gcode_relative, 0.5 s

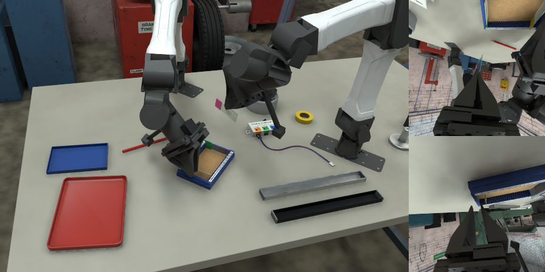R 414 6 39, -6 70 -71, -100 -7 1, 17. L 285 23 162, -20 -77 -60, 97 -26 1, 0. Camera 960 353 664, -68 -39 -62, -54 84 5

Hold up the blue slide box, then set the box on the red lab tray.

T1 G91 G1 X-1.3 Y1.9 Z-14.7 A0.4 B-0.3 C-0.1 S17.0
